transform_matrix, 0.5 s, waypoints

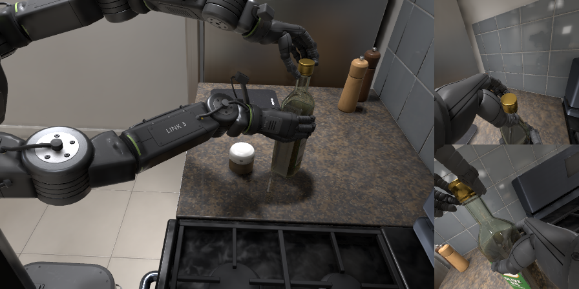R 776 108 162, 53 77 -34, 83 -56 1, 55, tips 14 6 105, 19 74 105, 5 74 105, -9 74 102, -22 74 92. L 773 106 280, 52 -30 -80, -70 -69 -19, 40, tips 13 -13 105, 17 -65 105, 3 -66 105, -10 -66 102, -23 -68 91. Camera 612 -521 570, -1 78 -62, 100 4 2
right matrix: 0.188 0.825 0.533 0.776 0.285 -0.565 0.774 0.108 0.940 0.007 -0.341 0.162; gripper: 0.055; thumb: 0.014 0.006 0.105; index: 0.019 0.074 0.105; middle: 0.005 0.074 0.105; ring: -0.009 0.074 0.102; little: -0.022 0.074 0.092
left matrix: 0.498 -0.697 0.516 0.773 -0.658 -0.691 -0.299 0.106 0.565 -0.191 -0.803 0.280; gripper: 0.040; thumb: 0.013 -0.013 0.105; index: 0.017 -0.065 0.105; middle: 0.003 -0.066 0.105; ring: -0.010 -0.066 0.102; little: -0.023 -0.068 0.091

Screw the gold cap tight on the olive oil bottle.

right matrix: 0.193 0.824 0.532 0.777 0.284 -0.566 0.774 0.108 0.939 0.002 -0.344 0.157; gripper: 0.040; thumb: 0.013 0.053 0.089; index: 0.017 0.046 0.100; middle: 0.004 0.059 0.102; ring: -0.009 0.067 0.102; little: -0.022 0.073 0.092
left matrix: 0.715 -0.347 0.608 0.774 -0.400 -0.915 -0.051 0.104 0.574 -0.207 -0.793 0.283; thumb: 0.012 -0.013 0.104; index: 0.017 -0.066 0.105; middle: 0.002 -0.066 0.105; ring: -0.010 -0.065 0.102; little: -0.023 -0.069 0.092
